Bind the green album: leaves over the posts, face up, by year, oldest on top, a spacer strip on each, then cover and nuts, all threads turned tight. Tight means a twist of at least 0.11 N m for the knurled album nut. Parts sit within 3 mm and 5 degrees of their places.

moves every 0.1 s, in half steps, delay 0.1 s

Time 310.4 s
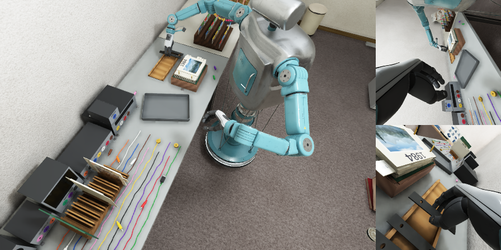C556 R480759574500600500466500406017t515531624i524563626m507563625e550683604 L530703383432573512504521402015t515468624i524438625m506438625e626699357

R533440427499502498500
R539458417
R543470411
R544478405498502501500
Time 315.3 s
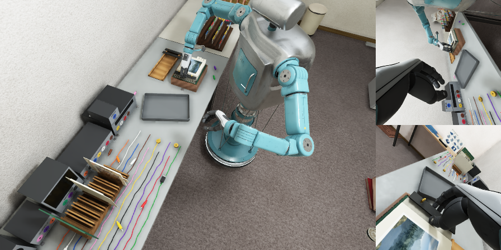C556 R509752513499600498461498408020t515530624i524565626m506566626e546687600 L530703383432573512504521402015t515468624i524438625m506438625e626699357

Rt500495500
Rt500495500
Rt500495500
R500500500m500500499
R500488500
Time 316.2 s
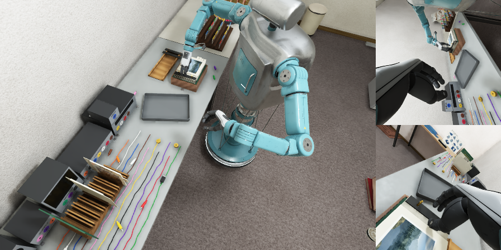C556 R509747513499600498461498408030t515523624i524568626m506568625e546685601 L530703383432573512504521402015t515468624i524438625m506438625e626699357

Rt500502500
hold
hold
R499492498500502500500t500501499i500498499 L501506490498498496500
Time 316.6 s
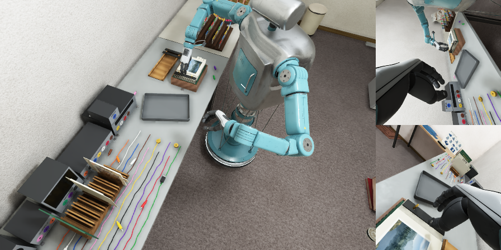C556 R509743513499600498461498408028t515525624i524569626m506568625e546683602 L530703383432573512504521402015t515468624i524438625m506438625e626699357

R498480496499504498500t500505499i499496499m500498500 L504514478498496492500
R495468491496510493500t500502500m500499500 L508526459498490488500
R494460485493516490500i500499500 L511538444495486482500
R491454480491522487500t500504500i500498500m500498500 L514546429492484477500
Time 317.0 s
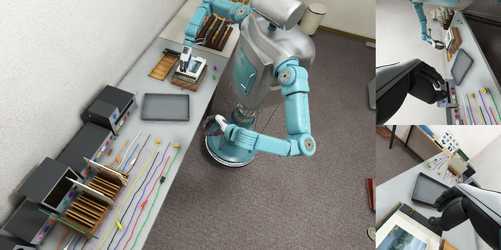C556 R508738512502600496456498410022t515528624i523565625m506567625e546683601 L532708377437577508511518402015t515468624i524438625m506438625e627698356

R489452476489526483500t500500501i501500500m500499500 L518554420492482473500
R486452474488528482500t500502500i500499500 L518556415491480471500
R486454474488530482500t500498500i500501500 L516556416491482471500
R487454473488530482500t500499500 L514550424493484474500
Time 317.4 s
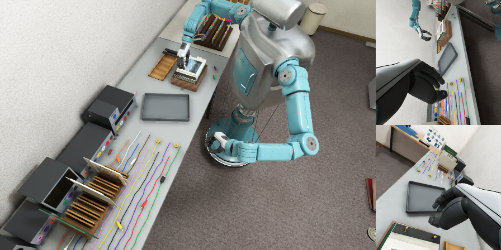C556 R506728506513598487439497420021t515529624i524565625m506566625e543682600 L536719359453588496526509404015t515468624i524438625m506438625e627695355

R489454472488530482500 L510544435493484479500
R487454473488530482500 L508532452494488485500
R487454473488532482500 L506520469497494490500
R487454473488532482500 L502510487497498495500
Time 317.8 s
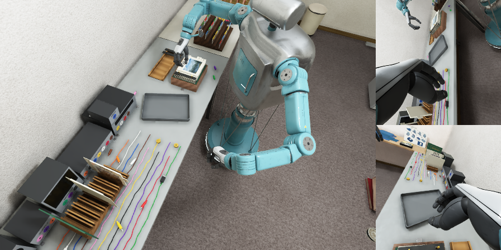C556 R504718500522594474423500436022t515528624i524566625m506566625e539683596 L538728346467594488536501407015t515468624i524438625m506438625e624694355

R487456473488530482500e479492482
R488456474488530482500
R488454474488530482500 L500498500
R489454472488530482500
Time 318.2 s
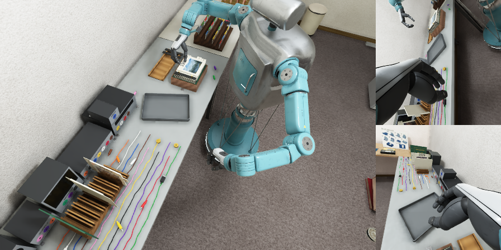C556 R502708494527588460411507455022t515528624i524566625m506566625e534682592 L539729346468594487536500407015t515468624i524438625m506438625e623694355

R489454472488530482500
R488456474488532482500 L500500500
R488456474488532482500
R490456473488530482500
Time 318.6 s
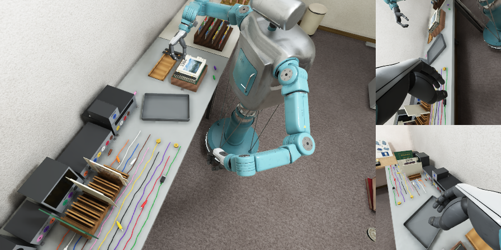C556 R499698487527580446404516476022t515528624i524566625m506566625e529681587 L539729345468594487536500407015t515468624i524438625m506438625e623694355

R492456473488530482500
R491460475489528483500
R493466479491522487500
R494476485493516490500
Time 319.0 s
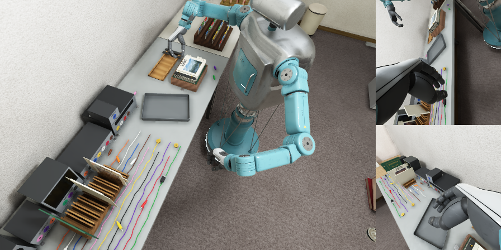C556 R497688481525571434404527494022t515528624i524566625m506566625e525679580 L539729345468594487536500407015t515468624i524438625m506438625e623694355

R497484490495510496500
R498492496498506496500
hold
R500500500500500500500
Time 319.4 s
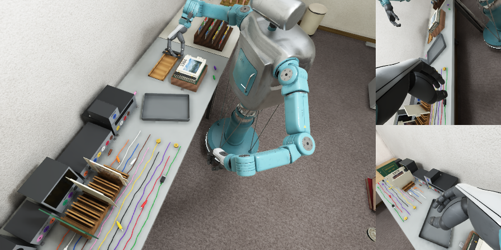C556 R497685480523568431405531500022t515528624i524566625m506566625e523678577 L539729345468594487536500407015t515468624i524438625m506438625e623694355

hold
B500501499
B502505495
B504512488
B507521479
B510529470
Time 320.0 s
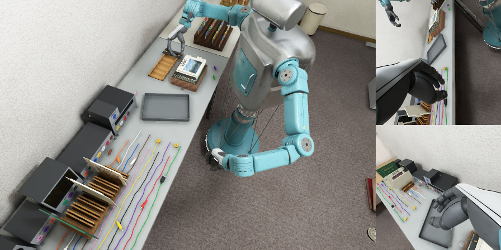C556 R497685480521568430405531501022t515528624i524566625m506566625e524678576 L536728345468594488535499406015t515468624i524438625m506438625e621694352

B513537462
B516543455
B518549449
B520554444
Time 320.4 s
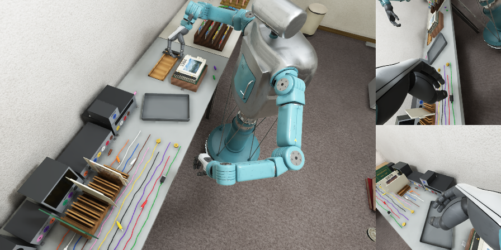C556 R496685477513568428406531512022t515528624i524566625m506566625e534678570 L520728338467594491524499403015t515468624i524438625m506438625e604694336

B522558439
B523561436
B524563435
B525563434
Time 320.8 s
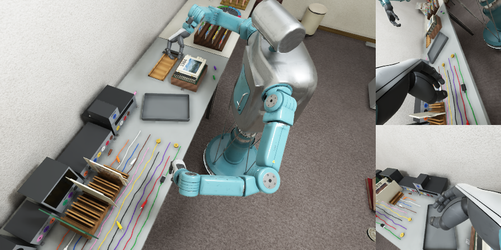C556 R493685473500568427409531529022t515528624i524566625m506566625e548678558 L491729332466594498506500400015t515468624i524438625m506438625e574694315

B525562434
B524561436
B522559439
B520555443
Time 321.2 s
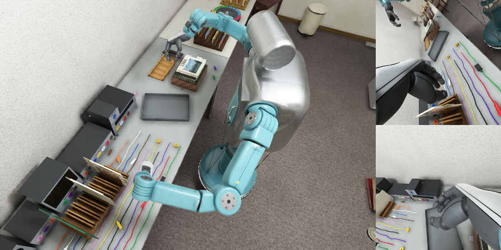C556 R489685469485568429417531547022t515528624i524566625m506566625e561678541 L459729332466594505485500401015t515468624i524438625m506438625e537694298

B518549448
B516544453
B514538460
B511530468
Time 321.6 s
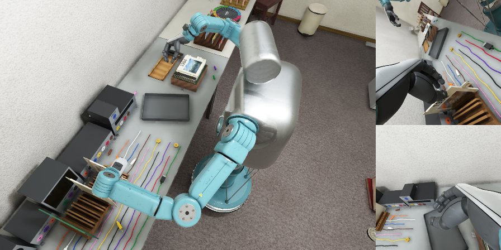C556 R486685467474568432426531560022t515528624i524566625m506566625e568678526 L434729336467594510469500405015t515468624i524438625m506438625e505694290

B508522477
B505514486
B502506494
hold
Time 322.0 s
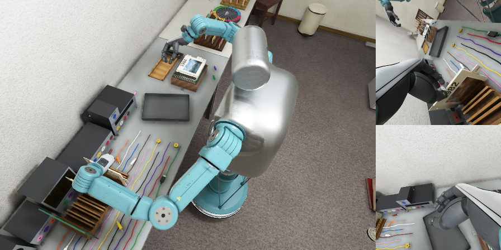C556 R484685466468568434431531565022t515528624i524566625m506566625e571678519 L422729340468594513462500408015t515468624i524438625m506438625e489694288

hold
L501506506
L501516511
L503526514500502500500
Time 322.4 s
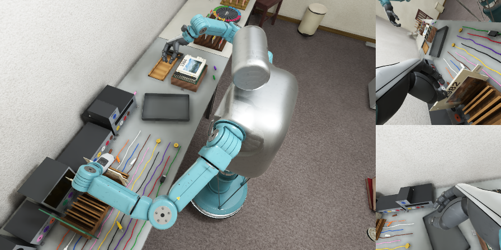C556 R485685466468568434431531565022t515528624i524566625m506566625e571678519 L422729341468594513462500408015t515468624i524438625m506438625e489694289

L503530514
L502532508
L501528502
L500522500
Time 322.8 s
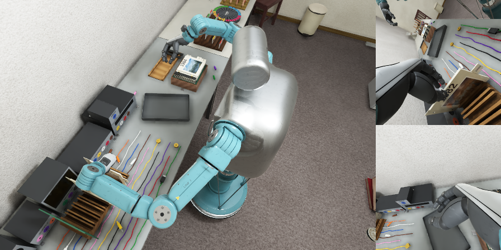C556 R484685466468568434431531565022t515528624i524566625m506566625e571678518 L422735343468594513461500408015t515468624i524438625m506438625e489697290

L500516500
hold
hold
hold
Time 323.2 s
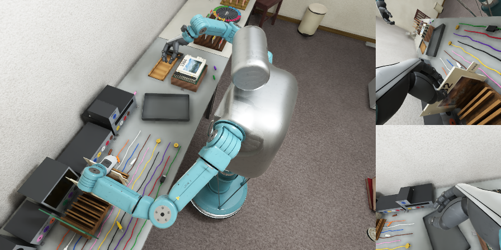C556 R484685466468568434431531565022t515528624i524566625m506566625e571678518 L422739343468594513461500408015t515468624i524438625m506438625e490698290

L500500500t500496500i500505500m500504500
hold
Lt500496500i500505500m500504500
Lt500496500i500506500m500504500
Lt500496500i500506500m500504500
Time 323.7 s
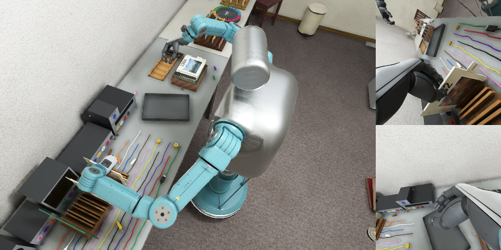C556 R484685466468568434431531565022t515528624i524566625m506566625e571678518 L422739343468594513461500408007t515465624i524443626m506441625e490698290

Lm500504500
Lt500501500i500501499m500505500
Lm500505500
Lt500494498i499505498m500501499
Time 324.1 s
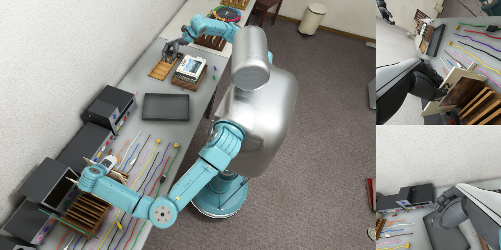C556 R484685466468568434431531565022t515528624i524566625m506566625e571678518 L422738343468594513461500408003t515464625i524446626m506446625e490698290

Lt501486496i498507498m500502498
Lt502480493i498510497m499504496
Lt502481493m499506496
Li497511496m499506497
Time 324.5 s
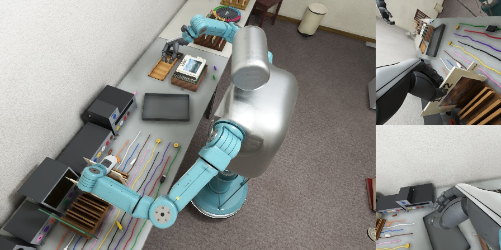C556 R484685466468568434431531566022t515528624i524566625m506566625e571678518 L422739343468594513461500408001t515462624i525447626m506446625e490698290

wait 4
L497500499
hold
hold
hold
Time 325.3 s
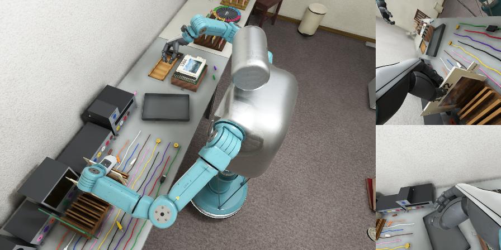C556 R484685466468568434431531565022t515528624i524566625m506566625e571678518 L422738343468594513461500408000t515462624i525447626m506447625e490698290

L498488501
L498474501
L500450500
L502428499
L500408500
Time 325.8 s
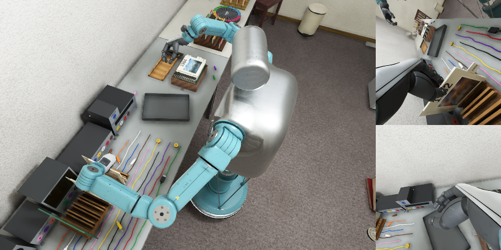C556 R484685466468568434431531566022t515528624i524566625m506566625e571678518 L422733343468594513461500408000t515462624i525447626m506447625e489696290

L500398500
L500392500
L501394502
L503404510501496497500
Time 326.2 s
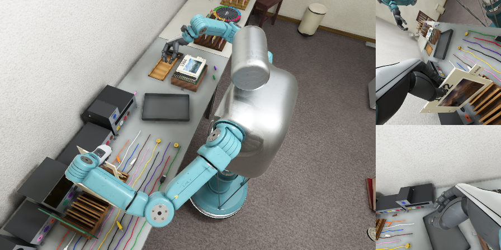C556 R484685466468568434431531566022t515528624i524566625m506566625e571678518 L422712343468594513461499408000t515462624i524448626m506446625e485690290

L507416521499492494500
L514436538499486489500
L521456555499480485500
L528478569497476481500
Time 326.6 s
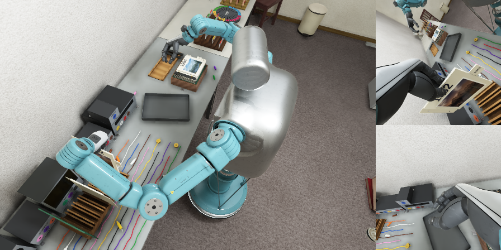C556 R484685466468568434431531566022t515528624i524566625m506566625e571678518 L424694347471595511466500406000t515462624i524448626m506446625e480684295

L532492580498472479500
L532500585498470479500
L534502584498468479500t503483494i497511495
L534500584498468479500
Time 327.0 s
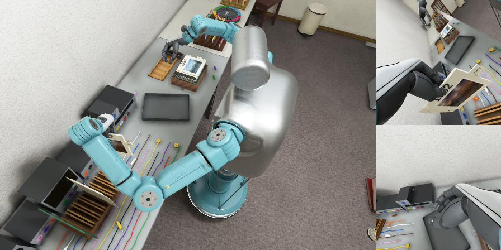C556 R484685466468568434431531566022t515528624i524566625m506566625e571678518 L431691363484599504486501401000t515462624i524448626m506446625e475685302

L534502584499468478500e481502540
L533502582499468478500
L533502582499468478500
L533500582497470477500
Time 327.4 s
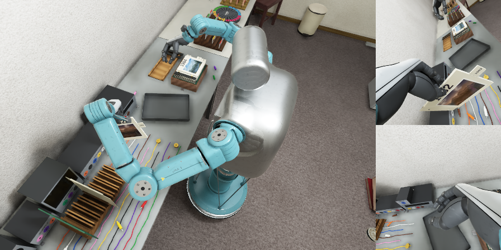C556 R484685466468568434431531566022t515528624i524566625m506566625e571678518 L439692381500600500510500400000t515463624i525449625m506446625e471686311

L533502582497470477500
L533502582498468479500
L533502582498468479500
L535502581498468479500
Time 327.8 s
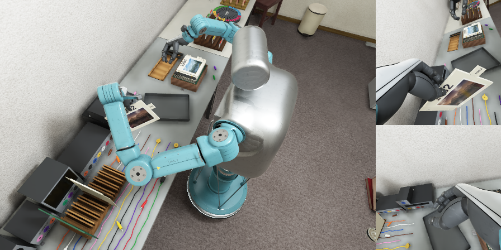C556 R484685466468568434431531566022t515528624i524566625m506566625e571678518 L446692399517599499531494405000t515463624i525449625m506446625e467686323

L535502581499468478500
L535502581499470478500
L533502582497470477500
L533504582497468477500
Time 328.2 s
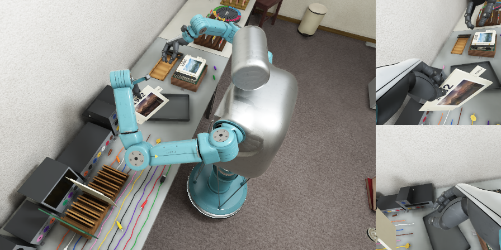C556 R484685466468568434431531566022t515528624i524566625m506566625e571678518 L455693416533595503550485415000t515463624i525449625m506446625e466686337

L534504579498468479500
L531502570499472482500
L525502559499476485500
L518502542498482488500
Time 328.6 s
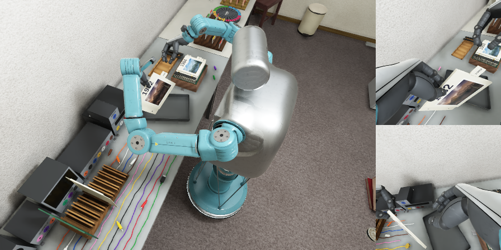C556 R484685466468568434431531566022t515528624i524566625m506566625e571678518 L462693433546588509565474428000t515463624i525449625m506446625e467685351

L513500527500490491500
L505500513
L500500504502498499500
Lt504483494i496511495
